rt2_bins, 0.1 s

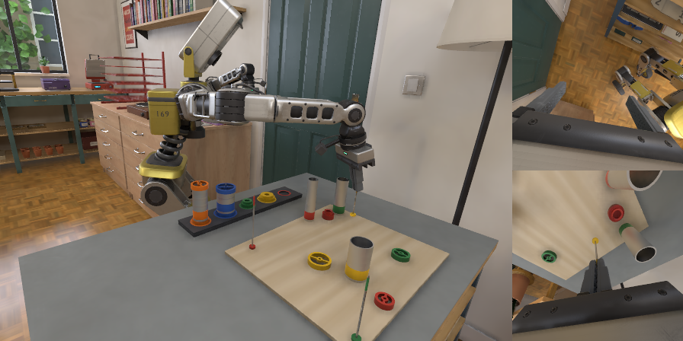R 521 -497 137, 28 4 -96, -14 99 0, 2. L 299 295 226, 11 -13 -98, -74 -68 0, 110. Base. Camera 145 -1204 427, 12 94 -32, 99 -11 4

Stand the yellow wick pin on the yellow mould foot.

0 124 133 129 128 128 141 255 128 128 128 128 128 128 0 128 128 128
